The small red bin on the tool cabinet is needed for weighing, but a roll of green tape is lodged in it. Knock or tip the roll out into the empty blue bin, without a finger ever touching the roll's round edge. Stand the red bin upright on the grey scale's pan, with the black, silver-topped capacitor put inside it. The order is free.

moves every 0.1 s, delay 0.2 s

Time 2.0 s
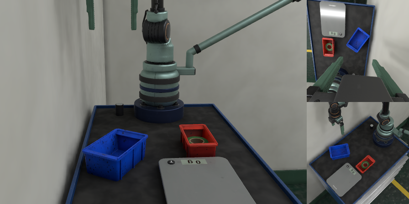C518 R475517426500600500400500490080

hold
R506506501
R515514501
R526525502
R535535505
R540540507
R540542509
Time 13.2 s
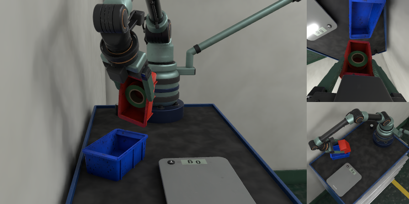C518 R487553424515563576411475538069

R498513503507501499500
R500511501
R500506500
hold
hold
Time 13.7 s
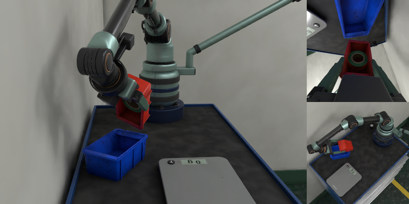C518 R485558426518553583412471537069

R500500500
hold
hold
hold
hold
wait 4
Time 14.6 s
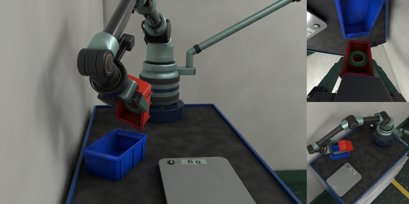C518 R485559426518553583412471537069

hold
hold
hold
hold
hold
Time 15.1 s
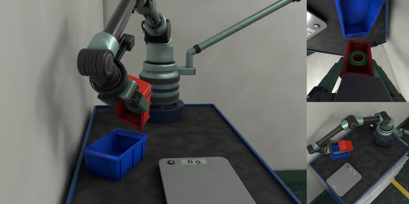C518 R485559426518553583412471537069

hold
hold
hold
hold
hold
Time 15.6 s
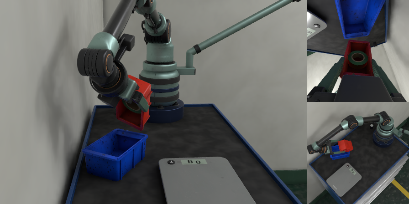C518 R485559426518553583412471537069

hold
hold
hold
hold
hold
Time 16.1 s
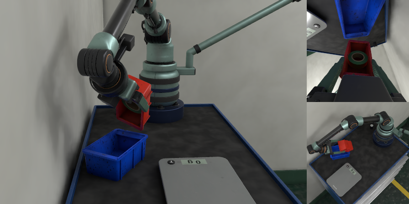C518 R485559426518553583412471537069

hold
hold
hold
hold
hold
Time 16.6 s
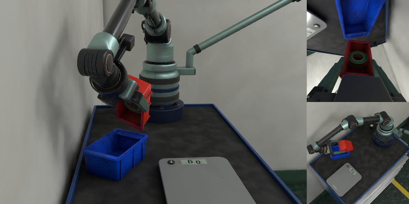C518 R485559426518553583412471537069

hold
hold
hold
hold
hold
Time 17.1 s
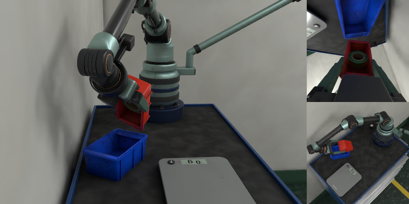C518 R485559426518553583412471537069

hold
hold
hold
hold
hold
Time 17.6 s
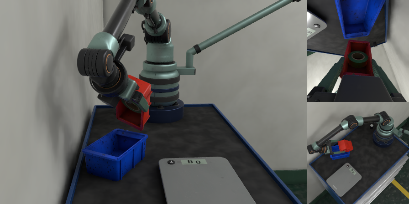C518 R485559426518553583412471537069

hold
hold
hold
hold
hold
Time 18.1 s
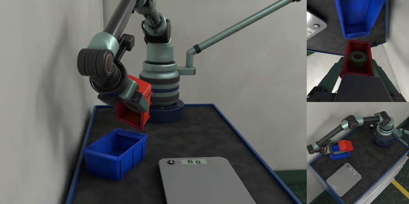C518 R485559426518553583412471537069

hold
hold
hold
hold
hold
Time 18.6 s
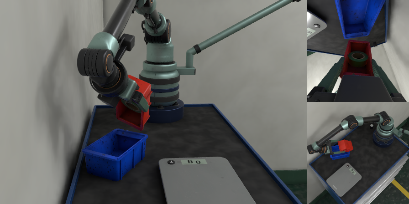C518 R485559426518553583412471537069

hold
hold
hold
hold
hold
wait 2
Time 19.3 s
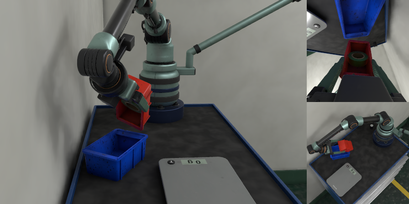C518 R485559426518553583412471537069

hold
hold
hold
hold
hold
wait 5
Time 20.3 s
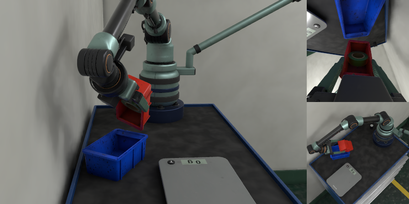C518 R485559426518553583412471537069

hold
hold
hold
hold
hold
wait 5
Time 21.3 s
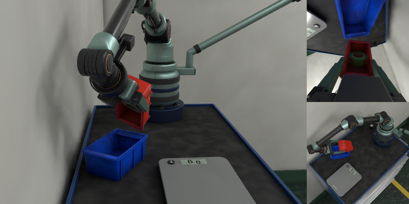C518 R485559426518553583412471537069

hold
hold
hold
hold
hold
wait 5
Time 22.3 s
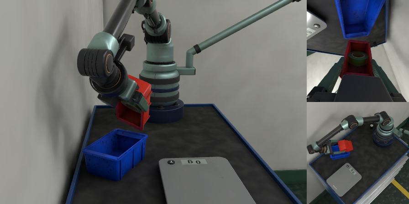C518 R485559426518553583412471537069

hold
hold
hold
hold
hold
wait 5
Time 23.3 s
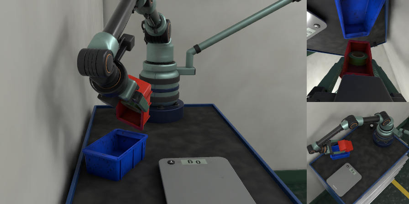C518 R485559426518553583412471537069

hold
hold
hold
hold
hold
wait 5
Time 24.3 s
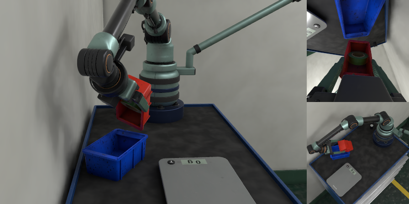C518 R485559426518553583412471537069

hold
hold
hold
hold
hold
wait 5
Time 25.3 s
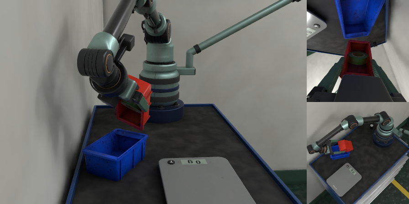C518 R485559426518553583412471537069

hold
hold
hold
hold
hold
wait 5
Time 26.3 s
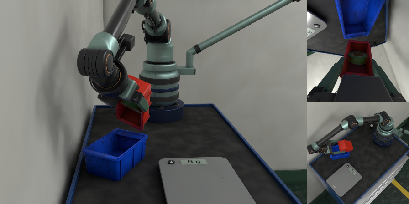C518 R485559426518553583412471537069

hold
hold
hold
hold
hold
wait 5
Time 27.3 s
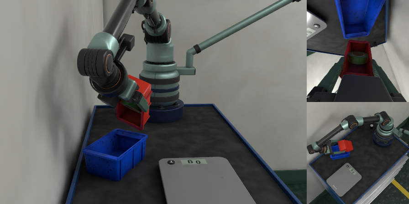C518 R485559426518553583412471537069

hold
hold
hold
hold
hold
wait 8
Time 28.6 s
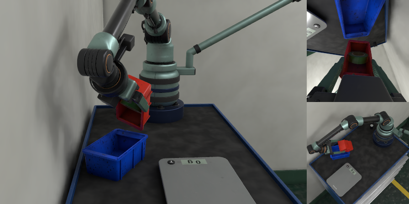C518 R485559426518553583412471537069

hold
hold
hold
hold
hold
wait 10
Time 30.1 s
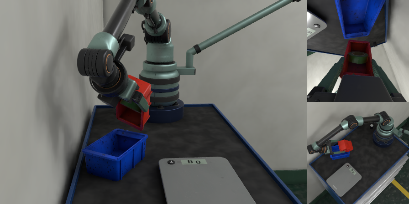C518 R485559426518553583412471537069

hold
hold
hold
hold
hold
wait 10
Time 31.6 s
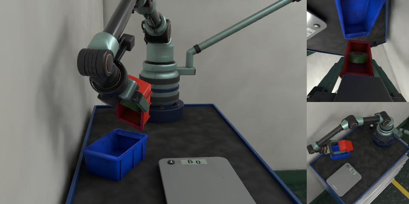C518 R485559426518553583412471537069

hold
hold
hold
hold
hold
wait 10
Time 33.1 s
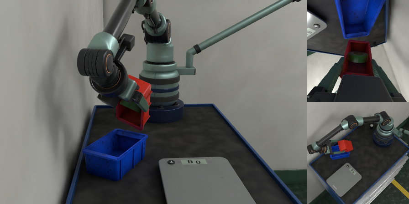C518 R485559426518553583412471537069

hold
hold
hold
hold
hold
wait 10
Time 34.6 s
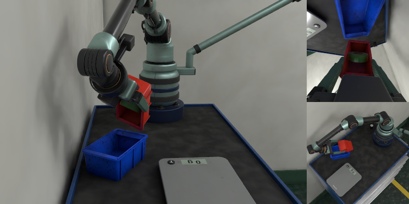C518 R485559426518553583412471537069

hold
hold
hold
hold
hold
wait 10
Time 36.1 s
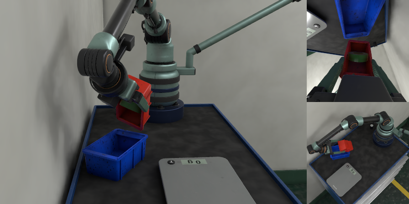C518 R485559426518553583412471537069

hold
hold
hold
hold
hold
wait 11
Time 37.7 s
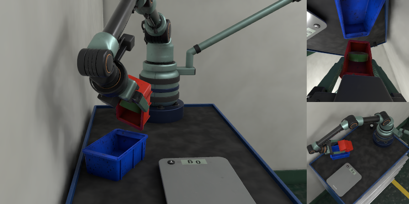C518 R485559426518553583412471537069

hold
hold
hold
hold
hold
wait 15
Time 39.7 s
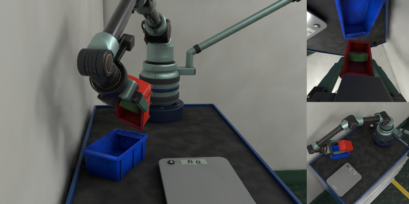C518 R485559426518553583412471537069

hold
hold
hold
hold
hold
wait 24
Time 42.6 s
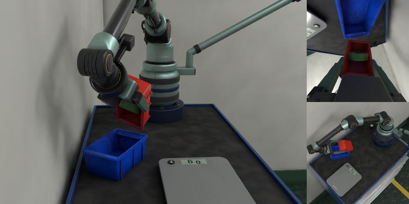C518 R485559426518553583412471537069

hold
hold
hold
hold
hold
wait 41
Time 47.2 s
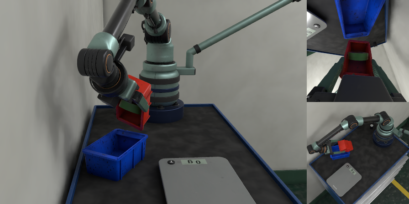C518 R485559426518553583412471537069

hold
hold
hold
hold
hold
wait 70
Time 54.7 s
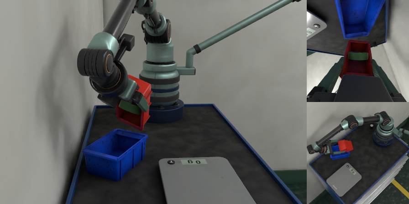C518 R485559426518553583412471537069

hold
hold
hold
hold
hold
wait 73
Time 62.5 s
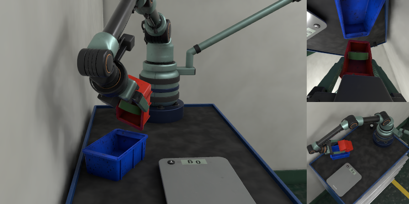C518 R485559426518553583412471537069

hold
hold
hold
hold
hold
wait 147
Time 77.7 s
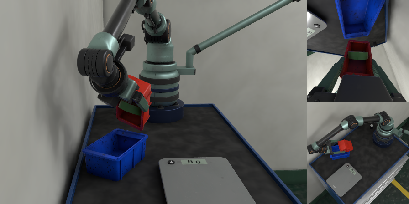C518 R485559426518553583412471537069

hold
hold
hold
hold
hold
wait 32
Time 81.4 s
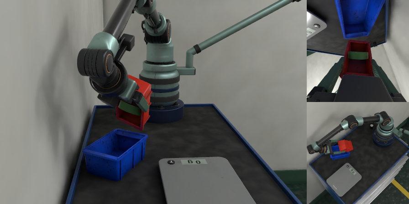C518 R485559426518553583412471537069

hold
hold
hold
hold
R500495500
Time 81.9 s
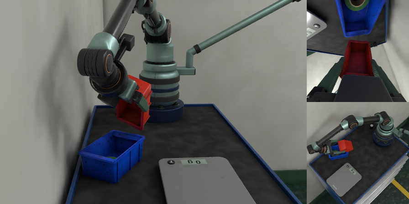C518 R485559426518553583412471537069

R501490499
R506487491495496499500
R514487481489492498500
R524493470484487497500
R531501463481483495500
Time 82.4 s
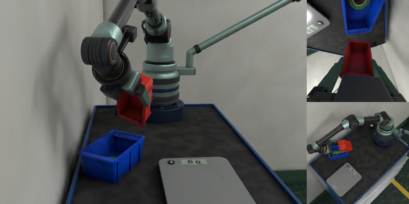C518 R487554423515557581410474535069

R536506462480481494500
R538509463480481494500
R540511465481481494500
R542514467482481494500
R543516470483482494500
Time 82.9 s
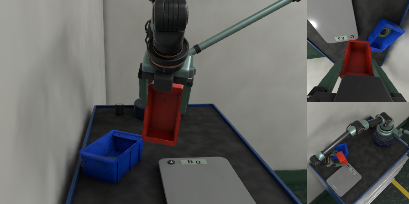C518 R509557402498583555401493507069

R540517474484483494500
R529520482488488495500
R515523490493493497500
R505520496
R501515499
